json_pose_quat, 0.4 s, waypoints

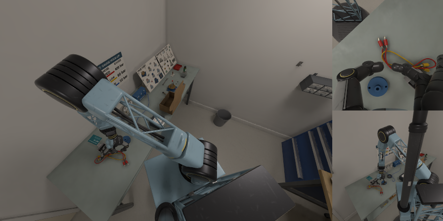R 388 415 101, -29 10 -95, 10 99 7, 18, tips 0 -22 158, 30 124 157, 0 20 160, -30 124 157. Base. Camera 9 176 987, 56 -23 -80, -38 -93 0
{"arm": {"position": [0.388, 0.415, 0.101], "rotation": [0.149, -0.045, -0.987, -0.043], "gripper": 0.018, "thumb": [0.000, -0.022, 0.158], "index": [0.030, 0.124, 0.157], "middle": [0.000, 0.020, 0.160], "ring": [-0.030, 0.124, 0.157]}, "base": [0.000, 0.000, 0.000]}

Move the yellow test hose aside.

{"arm": {"position": [0.378, 0.418, 0.064], "rotation": [0.133, -0.001, -0.990, -0.041], "thumb": [0.000, -0.021, 0.158], "middle": [0.000, 0.019, 0.160]}}
